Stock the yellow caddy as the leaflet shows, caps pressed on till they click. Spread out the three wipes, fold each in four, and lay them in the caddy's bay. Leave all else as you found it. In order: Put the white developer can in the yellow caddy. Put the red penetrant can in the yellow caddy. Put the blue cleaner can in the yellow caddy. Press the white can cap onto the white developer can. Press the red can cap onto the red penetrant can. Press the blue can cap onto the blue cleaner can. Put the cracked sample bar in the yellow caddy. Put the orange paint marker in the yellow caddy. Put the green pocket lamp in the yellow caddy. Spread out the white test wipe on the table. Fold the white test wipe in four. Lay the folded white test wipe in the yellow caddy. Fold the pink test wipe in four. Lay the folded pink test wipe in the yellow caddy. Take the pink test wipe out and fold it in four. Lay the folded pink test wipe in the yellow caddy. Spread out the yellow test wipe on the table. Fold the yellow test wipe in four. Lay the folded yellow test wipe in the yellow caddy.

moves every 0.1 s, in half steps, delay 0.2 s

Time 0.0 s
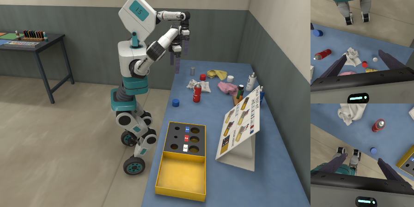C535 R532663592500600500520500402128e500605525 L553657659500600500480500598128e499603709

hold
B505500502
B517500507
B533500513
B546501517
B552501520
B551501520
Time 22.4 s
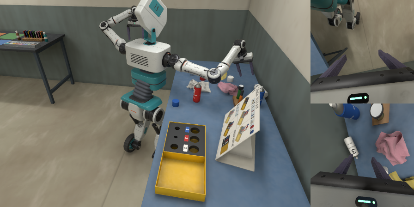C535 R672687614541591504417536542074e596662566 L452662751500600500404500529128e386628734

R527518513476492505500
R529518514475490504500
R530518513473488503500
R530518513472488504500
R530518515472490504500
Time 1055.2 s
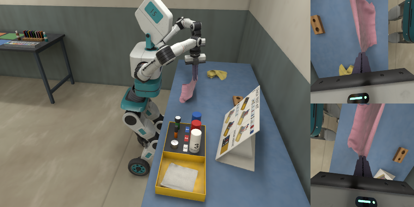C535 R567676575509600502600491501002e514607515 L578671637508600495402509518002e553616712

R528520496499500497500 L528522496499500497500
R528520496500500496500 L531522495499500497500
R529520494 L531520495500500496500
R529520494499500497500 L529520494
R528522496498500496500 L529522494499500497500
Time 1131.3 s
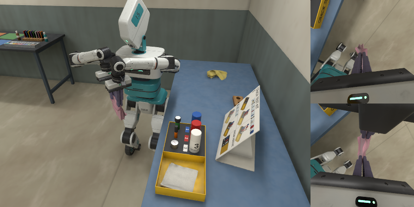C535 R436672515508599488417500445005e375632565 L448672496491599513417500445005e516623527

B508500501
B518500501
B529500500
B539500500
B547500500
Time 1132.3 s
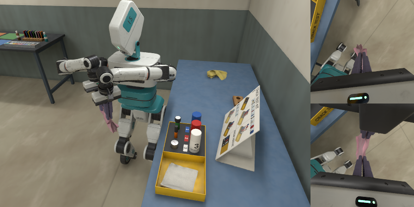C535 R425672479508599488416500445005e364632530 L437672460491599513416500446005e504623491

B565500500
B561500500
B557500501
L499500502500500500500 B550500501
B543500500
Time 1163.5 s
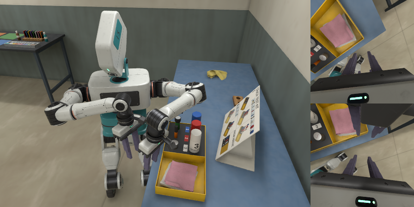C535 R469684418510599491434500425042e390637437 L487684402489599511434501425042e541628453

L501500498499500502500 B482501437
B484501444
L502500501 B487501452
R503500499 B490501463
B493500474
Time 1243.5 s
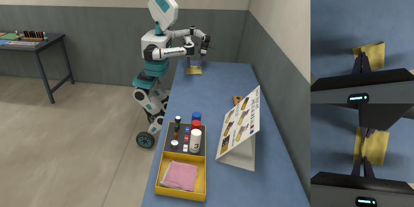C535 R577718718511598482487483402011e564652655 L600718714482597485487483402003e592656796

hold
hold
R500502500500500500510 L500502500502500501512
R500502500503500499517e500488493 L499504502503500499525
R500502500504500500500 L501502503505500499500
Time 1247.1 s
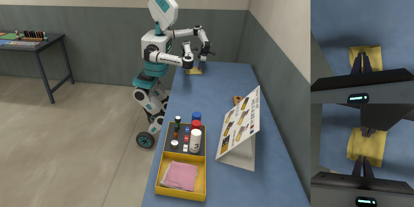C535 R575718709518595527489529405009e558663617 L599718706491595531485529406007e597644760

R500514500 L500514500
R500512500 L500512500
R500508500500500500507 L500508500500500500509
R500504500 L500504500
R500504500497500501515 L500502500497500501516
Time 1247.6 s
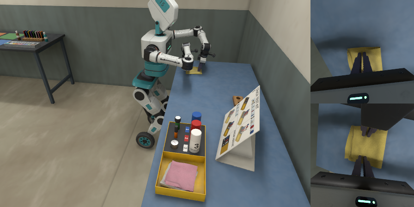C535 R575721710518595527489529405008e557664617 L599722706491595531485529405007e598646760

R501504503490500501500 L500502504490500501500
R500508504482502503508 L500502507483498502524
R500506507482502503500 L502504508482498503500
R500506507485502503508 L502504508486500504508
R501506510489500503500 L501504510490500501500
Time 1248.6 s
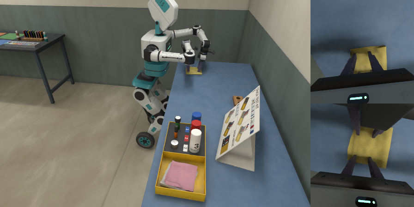C535 R576722713515598510488512401054e563659632 L599722710488598513485512402053e597648775

R502504508497502501500 L501502510497498501500
R502504508499500502508 L502502508497500501508
R501502510500500500500 L502502508
R501504510498500499507 L502502508499500502507
R503504511 L501502510
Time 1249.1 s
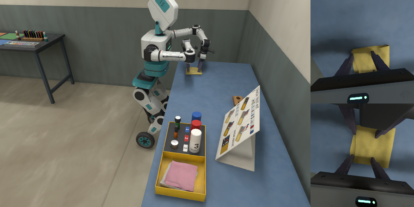C535 R576722715515599506487508401069e563658636 L599722712488599510486508401069e597648779

R504504509500500500508 L501502510497500501508
R502502508500500500500 L501502510
R501504510 L501502510
R501504510500500500500 L501500510
R502502508500500500497 L502498508500500500500
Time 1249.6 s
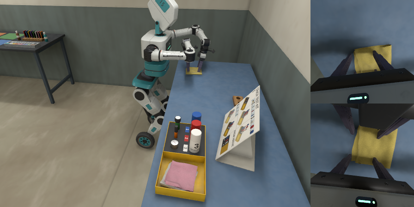C535 R576722717515599504487506401084e564657640 L600722714487599508486506401084e596649783

R501492505500500500496 L501492505
R501482503500500500490 L501480503
R500468500 L500466500
R500458500500500500510 L501458498
R500456500 L500456500
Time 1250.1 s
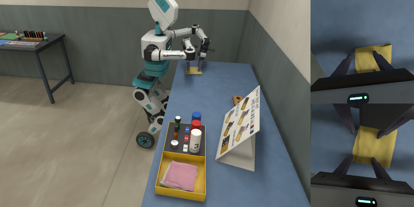C535 R576719719514599503487505401074e564655642 L600719716487599508486506401084e595647785

R500458500 L500460500
R500474500 L500474500
R500492500
hold
hold
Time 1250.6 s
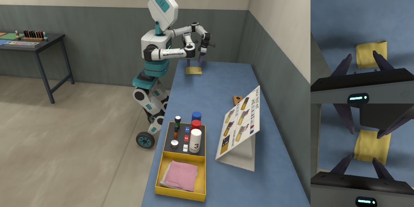C535 R576710719514599503487505401084e564651642 L600709716487599507486506401084e594643785

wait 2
R498504487500500500466 L498504487499498502466
R498506471497500501500 L496506472497498501500
R497508457497498501500 L494508459497498501500
R496510451496496500500 L493510452495498501500
R495512449495498501500 L494512450494496503500
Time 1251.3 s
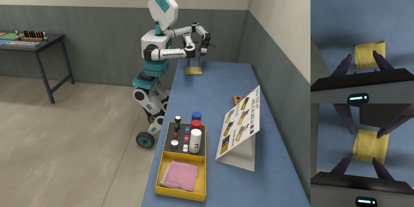C535 R576710715514599502487504401063e563651637 L599711712486599506487505401084e596644780

R494514450495498501500 L493512452495496501500
R495516460 L494516462
R496518475497500501500 L496518475497500501500
R499522486 L499522486
R499522490 L501524491
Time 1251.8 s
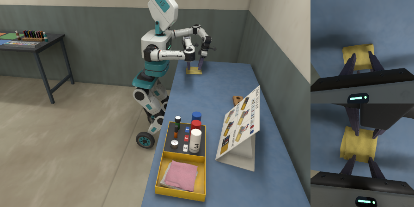C535 R575714702514599499489501401050e561653628 L598714700485599503489501401050e597647772

R499520495 L499522495
R499520497 L499518497
R500516500 L500514500
R500510500 L500512500
R502510501 L500510500
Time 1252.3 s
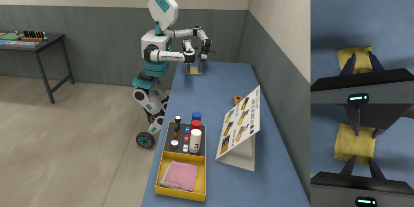C535 R575720700514599499489500401050e561656626 L598720698484599502489500401050e598649771

R502510501 L502510501e499494502
R500510500 L502510501e499494502
R498510499 L500508500e501506498
R500510500e500512500 Le501506498
R499508502
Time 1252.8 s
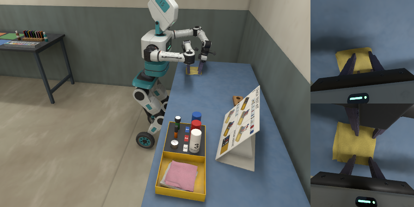C535 R575722700514599498489500401050e561657626 L598723698484599502489500401050e598650771

hold
L500502500
hold
L500504500
R500508500502500501490 L499506502500500500490
R500508504502500501490 L500506504500500500490
R500508507502500501490 L500506507502500501490
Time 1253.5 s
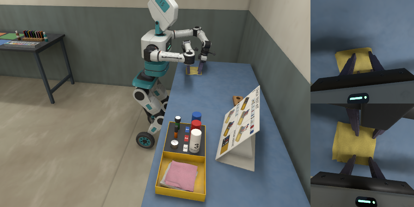C535 R575722701514599498489499401050e561658627 L598723698485599502489500401050e598650771

R499508509 L501506510
R499508509 L501506510500500500490
R501508510502500501490 L500506512500500500490
R501506510502500501490 L502506513502498501490
R499506509501500498490 L503506511502498501490
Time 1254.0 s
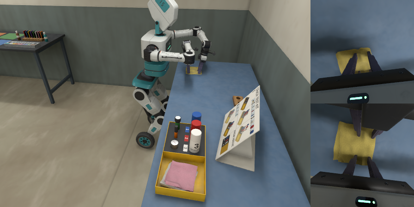C535 R575722702514599498489499401032e562658629 L598723699485599501489499401040e598650773

R499508509501500498490 L503506511502500501490
R501508510502500501490 L502506513502500501490
R501508510 L502508513502500501490
R499508509502500501490 L502508513500500500490
R499508509502500501490 L503508511500500500493
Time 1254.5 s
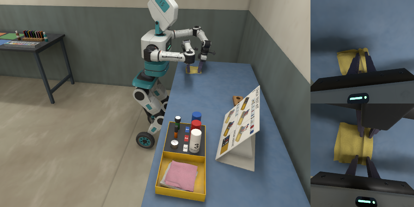C535 R575722704514599498489500401022e562658631 L598723702484599501489500401014e597650775

R499508509502500501490 L502508508502500501494
R499508506502498501492 L503508506
R498508503500498500494
R497508501500500500494
R497508501502500501494
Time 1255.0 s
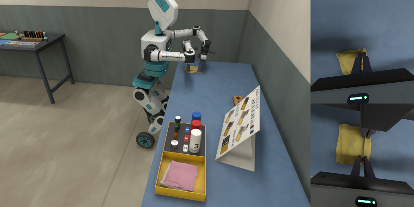C535 R576722706514599498490500401013e563658632 L598723703484599501489499401006e597650776

R500508500501500503495
hold
hold
hold
hold
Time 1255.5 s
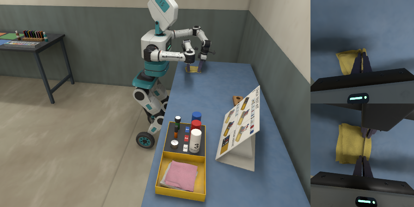C535 R575722706514599498490500401003e563658632 L598723703484599501489499401006e597650776

hold
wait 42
R498504499 L502504504
R500500500 L502500504
R499494502 L502494504
R499486502 L502486504
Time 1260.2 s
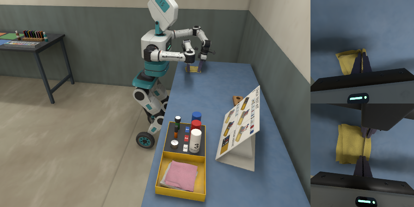C535 R575722706514599498490500401002e563658632 L598722703484599501489500401005e597650777

R499480502 L501480503
R501478503 L501478503
R501478503 L502476504
R500476504 L501474505
R500476504 L500476504
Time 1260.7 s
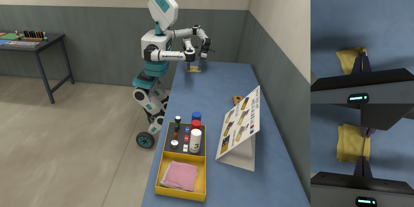C535 R575717707513599498490500401002e563655633 L598717704484599502489500401005e597647777

R500480504 L500480504
R501486503 L501488503
R501492503 L502492501
hold
hold
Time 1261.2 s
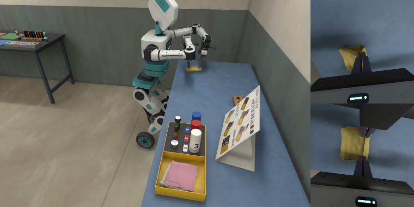C535 R575712708513599498490500401002e563652634 L598712705484599502489500401005e596645778

hold
R501506498 L499508497
R499512497 L499514497
R499518497 L499518497
R500522496 L499520497
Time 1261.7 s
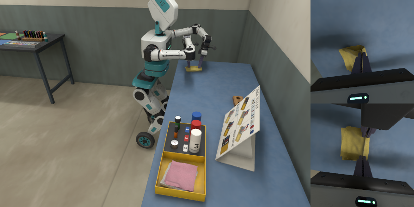C535 R575714708513599498490500401002e563653634 L598714705484599502489500401005e596646778

R499522495 L500522496
R499520495 L500522496
R499518497 L499518497
R499516497 L499514497
R499512497 L501512498
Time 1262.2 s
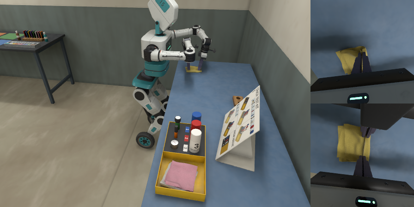C535 R575719706513599498490500401002e563656633 L598719704484599502489500401005e597649777

R501510498 L501510498
R500510500 L501510498
R500512500 L500512500
R500510500 L500512500
R500508500500500500511 L500512500500500500508
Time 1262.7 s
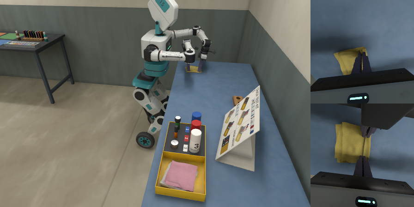C535 R575722706514599498490500401002e563657632 L598722704484599502489500401005e597650776

hold
R498506499
hold
R501504498500500500508 L500508500500500500508
R500504496 L499508497
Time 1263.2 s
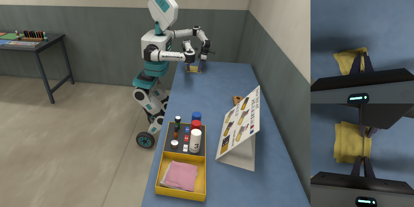C535 R575723706514599498490500401013e563658632 L598723704484599502489500401012e597650776

R500504493500500500507 L500508493500500500507
R501504491 L501508491
R499504490499500502508 L500508493500500500508
R499504490 L498508492
R499504490500500500508 L498508492502500501508
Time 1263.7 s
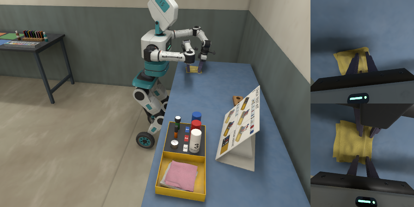C535 R575723705514599499490500401034e562658630 L598723702485599501489499401034e597650776

R499504490 L498508492
R499506490500502500507 L498508492502500501507
R501506491 L498508492
R502506489499500502508 L498508492500500500507
R500506488 L498508492
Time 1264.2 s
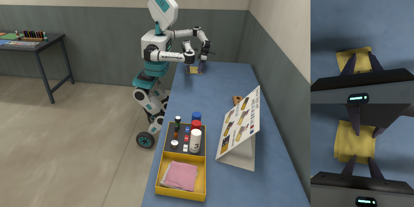C535 R575723703514599499489501401047e562658628 L598723700485599502489500401047e598650773

R500506488 L498508492
R499506490 L498506492
R499504490 L500506493
R500494493 L500496496
R500484496498500499506 L498484499502500501506
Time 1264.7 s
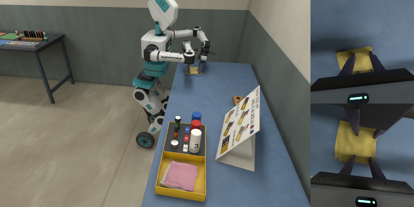C535 R575723701514599499489501401054e561658626 L598723698485599501489500401054e598650771

R502474501 L499472502
R501468505500500500500 L500468504
R501468505 L500468504
R499472502 L500470500
R500482500 L500482500
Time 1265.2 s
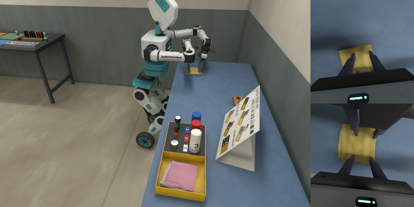C535 R575716701514599499489500401060e561654627 L598716698485599502490500401060e598647772

hold
L500500500
hold
hold
hold
R501506498500496500503 L502508501500496500503
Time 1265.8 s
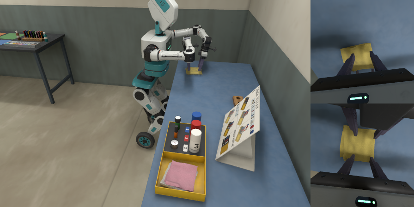C535 R575714701514599499489500401060e561653627 L598714698485599502489500401060e597646772

R502514497500492500500 L503514502500492500500
R503518495500490500500 L505518503500492500500
R503520495500492500500 L505520503500492500500
R502520497500494500500 L503520502500494500500e500502504
R501520498 L500520500
R500516500 L500516500
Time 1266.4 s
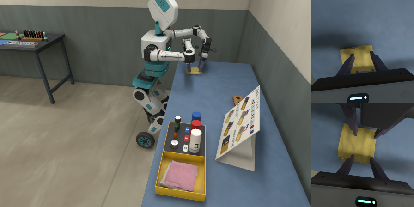C535 R575718700514599499496500400063e561655625 L599718699484599501496500400063e598648773

R500512500 L500512500
R500510500 L500510500
R500512500 L500512500
R500512500 L500514500
R500510500 L500512500
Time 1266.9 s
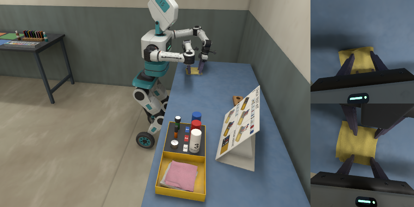C535 R575722700514599500497500400063e561657625 L599722699484599501496500400063e598649772

L499508502
hold
hold
R500508500502500501493 L499508502502500501493
hold
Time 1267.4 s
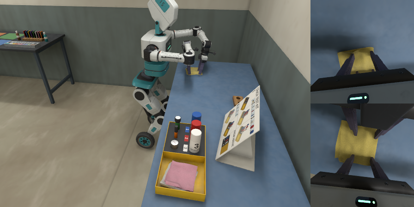C535 R575722700514599499497500400063e561657625 L599723699485599500496500400063e598650773

hold
hold
hold
hold
R499506502502500501493 L501506503502500501494
R501506503
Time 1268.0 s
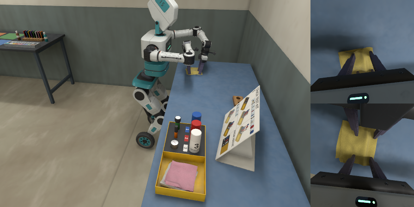C535 R576722700514599499497500400056e561658625 L599723699485599500496499400056e598650773

R501508503500500500494 L500508504502500501493
R499508506 L500508507
R500506507502500501494 L499508509502500501494
R499506509 L500508512
R499508509502500501493 L500508512502500501493
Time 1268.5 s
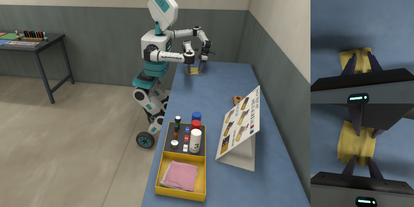C535 R576722700514599499497499400038e561657626 L599723699485599500496499400038e598650774

R499508509 L500508512
R499508509502500501494 L501508510502500501494
R499506509 L501508510
R499508509500500500493 L498508511502500501493
R500508507 L498508511
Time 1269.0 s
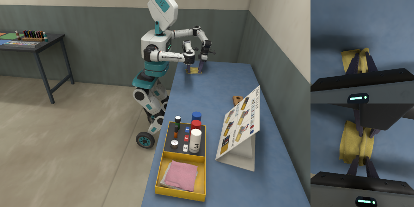C535 R576722702514599499497500400026e562658628 L599723701485599500496499400026e597650776

R499506509502500501493 L501508510502500501493
R499508509 L501508510
R499508509502500501495 L500508512502500501494
R499506509 L500508512
R499506509500500500494 L503508511503500499495
